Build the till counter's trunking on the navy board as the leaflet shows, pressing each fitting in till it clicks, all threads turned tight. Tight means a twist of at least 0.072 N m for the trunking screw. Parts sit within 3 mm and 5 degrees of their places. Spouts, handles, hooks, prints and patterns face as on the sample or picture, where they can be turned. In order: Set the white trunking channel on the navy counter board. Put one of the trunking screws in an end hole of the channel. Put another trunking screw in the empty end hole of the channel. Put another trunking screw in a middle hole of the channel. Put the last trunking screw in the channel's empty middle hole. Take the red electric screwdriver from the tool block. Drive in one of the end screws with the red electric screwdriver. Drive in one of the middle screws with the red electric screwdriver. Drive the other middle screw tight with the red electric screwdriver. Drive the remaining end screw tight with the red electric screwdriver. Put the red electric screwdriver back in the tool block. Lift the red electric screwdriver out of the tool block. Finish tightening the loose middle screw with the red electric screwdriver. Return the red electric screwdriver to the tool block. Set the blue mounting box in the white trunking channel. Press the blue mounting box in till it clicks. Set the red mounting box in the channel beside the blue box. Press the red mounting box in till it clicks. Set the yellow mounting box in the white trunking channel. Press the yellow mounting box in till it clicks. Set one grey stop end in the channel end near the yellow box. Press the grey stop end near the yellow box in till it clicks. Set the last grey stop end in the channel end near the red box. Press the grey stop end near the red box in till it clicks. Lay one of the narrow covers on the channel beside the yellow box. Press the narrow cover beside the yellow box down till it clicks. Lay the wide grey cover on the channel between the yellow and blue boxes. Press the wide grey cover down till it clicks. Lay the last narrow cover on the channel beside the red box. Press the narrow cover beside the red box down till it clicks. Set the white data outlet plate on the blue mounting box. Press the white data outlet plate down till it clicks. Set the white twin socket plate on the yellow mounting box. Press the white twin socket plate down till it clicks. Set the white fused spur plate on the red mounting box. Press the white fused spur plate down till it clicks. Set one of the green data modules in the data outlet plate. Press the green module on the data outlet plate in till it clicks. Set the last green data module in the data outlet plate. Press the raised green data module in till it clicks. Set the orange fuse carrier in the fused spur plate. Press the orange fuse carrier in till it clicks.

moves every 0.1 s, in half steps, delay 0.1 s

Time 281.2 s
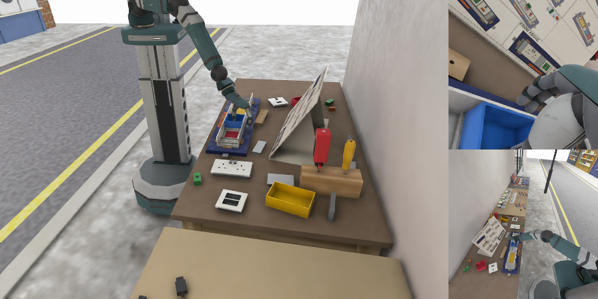C533 R513657552499599488577493436061t516510625i524586626m506586626e445546619

R471434558498492503500t500479498i500519499m500520500
R462454571499490504500
R457468579498490506500
R457476579498490506500
R461478573499490504500
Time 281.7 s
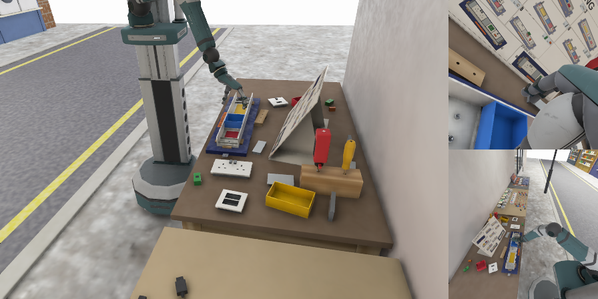C533 R504642569498599485582493443096t515488623i524604625m506606626e444521624

R468484558499492504500
R475488544499494504500
R486494524
R494498508
R500500500502500501500
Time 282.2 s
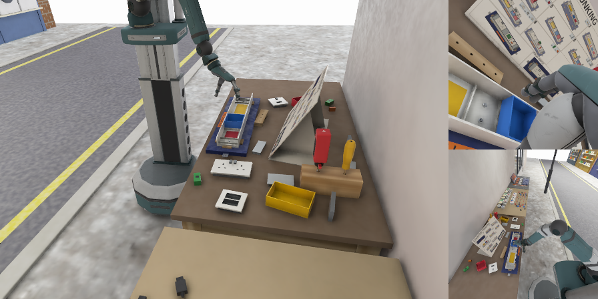C533 R497639581496599484585495448096t515488623i524604625m506607626e442510629

hold
hold
hold
hold
B502500502
B508500510
